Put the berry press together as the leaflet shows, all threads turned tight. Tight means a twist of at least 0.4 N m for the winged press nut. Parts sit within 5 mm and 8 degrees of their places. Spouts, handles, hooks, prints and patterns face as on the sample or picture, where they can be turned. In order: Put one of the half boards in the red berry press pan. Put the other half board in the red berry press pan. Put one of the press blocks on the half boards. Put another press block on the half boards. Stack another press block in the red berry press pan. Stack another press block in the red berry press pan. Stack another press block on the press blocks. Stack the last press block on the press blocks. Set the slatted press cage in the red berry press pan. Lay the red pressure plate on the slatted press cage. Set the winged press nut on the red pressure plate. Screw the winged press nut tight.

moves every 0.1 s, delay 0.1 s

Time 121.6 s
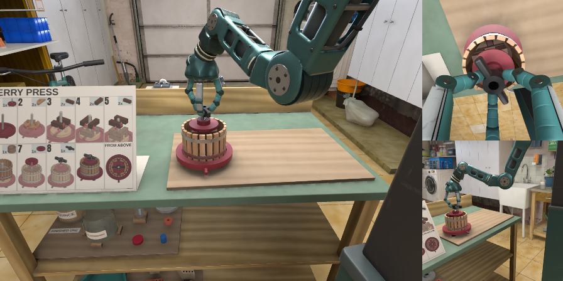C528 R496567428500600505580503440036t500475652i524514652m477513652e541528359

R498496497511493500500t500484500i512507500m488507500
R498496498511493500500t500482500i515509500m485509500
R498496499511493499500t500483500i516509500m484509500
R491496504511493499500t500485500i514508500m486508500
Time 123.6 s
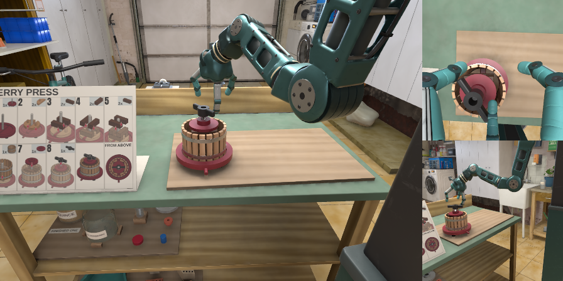C528 R503562435496591540591520464091t500446652i547527652m454527653e549532348

R470501485
R468501498
R469501510
R475501520
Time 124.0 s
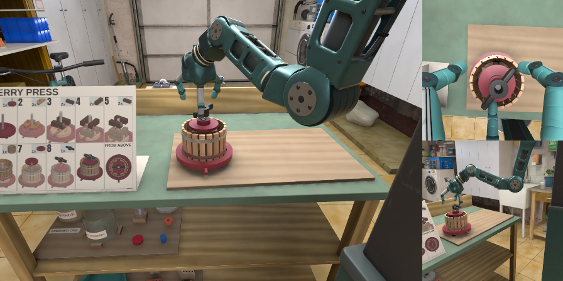C528 R490563432496592540591520464094t500446652i547527652m451529653e544531350

R483500528
R495500532m501499500
R508500533m504498500
R520500527m506497500
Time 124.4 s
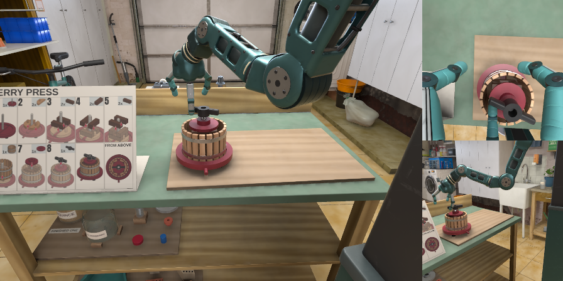C528 R487563445496592540591519464096t500446652i547527652m447531652e539527361

R529500518m507496500
R534501505m507496500
R536503491m503498500
R530503479
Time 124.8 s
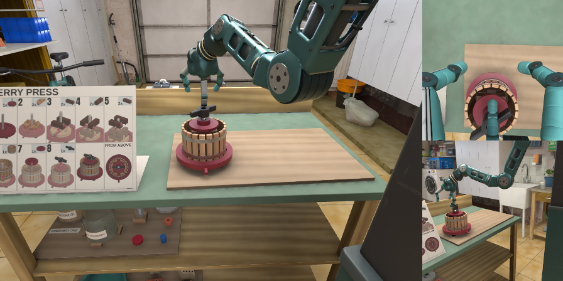C528 R499563449495592540591521463088t500446652i547527652m458524652e544528360

R521502470m497502500
R507502466m495503500
R494502466m494503500
R488502473m494504500
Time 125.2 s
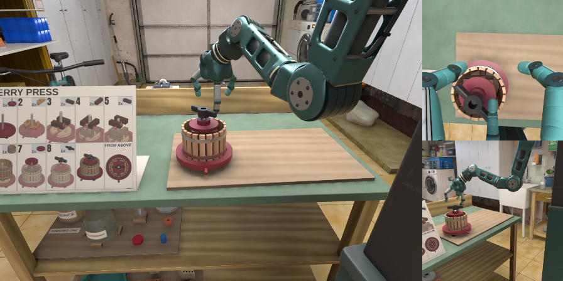C528 R504563436496591540591520464089t500446652i547527652m456525652e549532349

R487501483m494503500
R491500492
R496500498m496502500
R499500500
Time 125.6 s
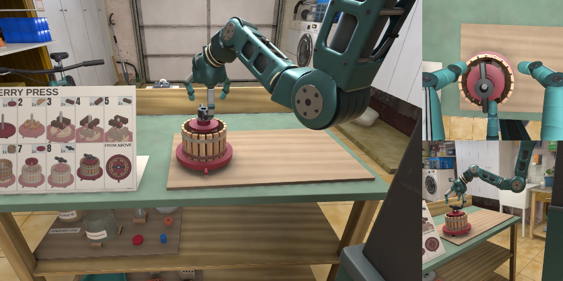C528 R500564431496592540591520464092t500446652i547527652m452528653e549532346

hold
hold
R494500498m499501500
R486500496
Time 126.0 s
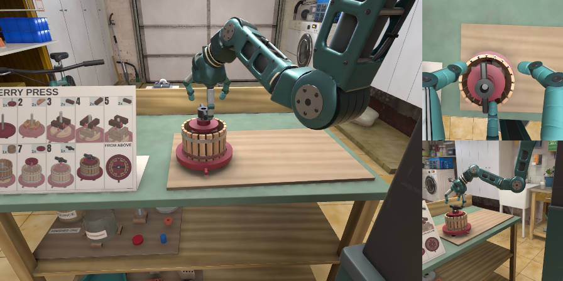C528 R499564431496591540591520464093t500446652i547527652m451528653e549532346

R477500500
R471500507m500500499
R472500516
R478500525
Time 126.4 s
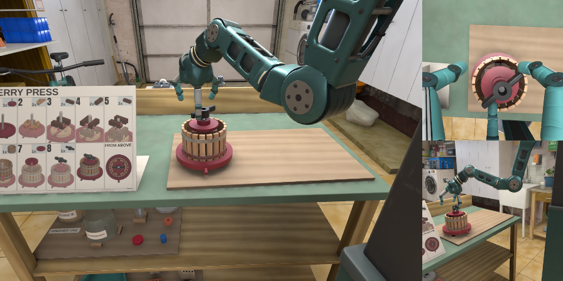C528 R489564434496592540591520464093t500446652i547527652m451528652e543530352

R490500531m501499500
R503500533m503498501
R516500529
R526500522m506497501
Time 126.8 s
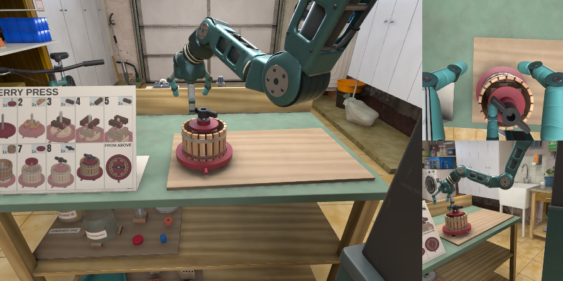C528 R488564446496592540591520464095t500446652i547527652m449530652e540527361

R531501510
R536503498m505497500
R533503484
R526502474m497501500
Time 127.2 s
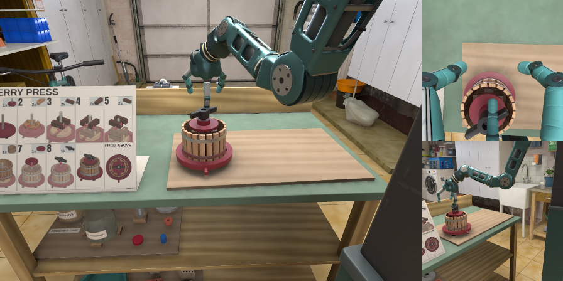C528 R501564448495592540591520463087t500446652i547527652m458524653e545529359

R513502467m496503500
R500503464m494503500
R487503468m493504500
R476502475m493504500
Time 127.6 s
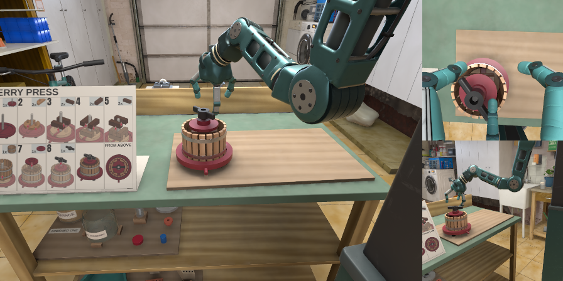C528 R503564434496591540591520464090t500446652i547527652m456525653e549532347

R470501487m494503500
R468501498
R470501510m495503499
R475501521
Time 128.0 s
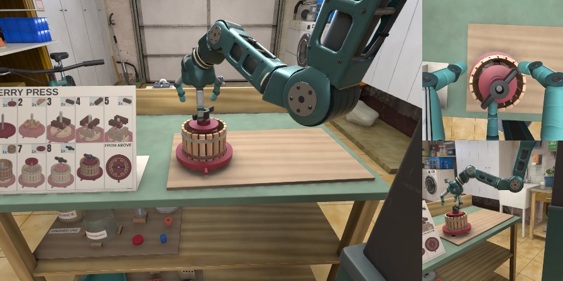C528 R490565433496592540591520464093t500446652i547527652m451528652e544531350

R485500529
R497500533m501499500
R510500531m504498501
R521500526m506497501
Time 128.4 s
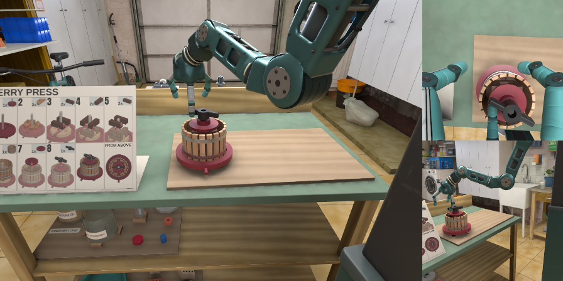C528 R487565445496592540591520464097t500446652i547527652m446531652e540527360

R529501516m507496501
R535501505m508496501
R536503489
R530503477
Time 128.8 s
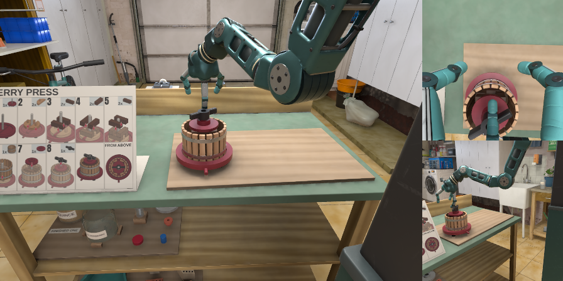C528 R500565449495591540591521463088t500446652i547527652m457525653e544528360

R519503469m497502500
R506502466m496503500
R491502467m495503500
R480502472m494503499
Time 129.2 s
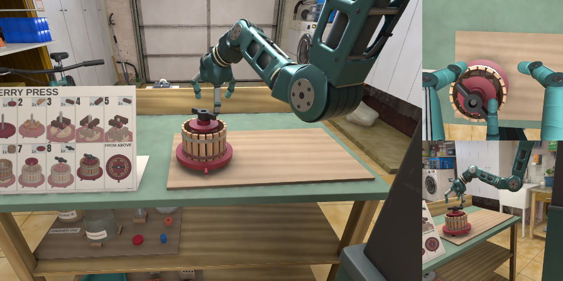C528 R503565436496591540591520464089t500446652i547527652m457525653e549532348

R473502482m494504499
R469501493
R468501505m495503500
R471500517
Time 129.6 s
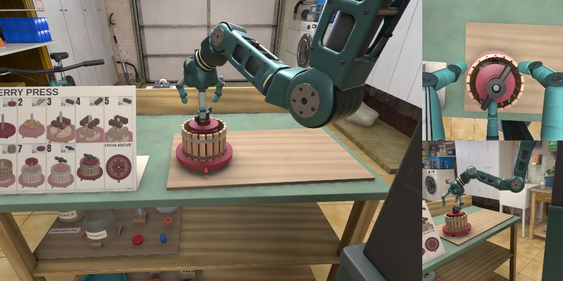C528 R491566432496592540591520464093t500446652i547527652m452528652e546531349

R480500526
R492500532
R501500529m502499500
R506500521m504498500
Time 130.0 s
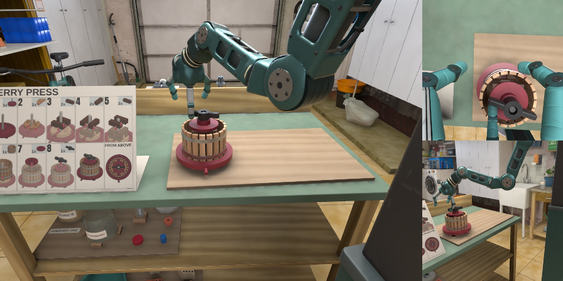C528 R486566443496592539591519464097t500446652i547527652m446531652e540528359

R506498512m507496500
R504493506i499500500m504498501
R503490502501498499500t500506500i495497500m503498501
R504486500500495499500t500512500i490494500m503499501
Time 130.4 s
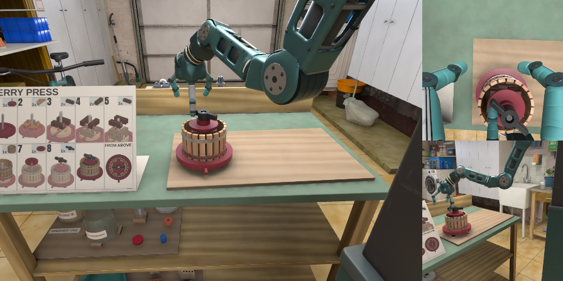C528 R487564445496592539591520464099t500447652i546526652m441534652e539527361

R506487497498491498500i490494500m502499501
R507492495496488497500t500511500i490494500m502499501
R508497493495485496500t500501500i499499500m504498501
R507501491494483495500t500503499i496498499m509495501
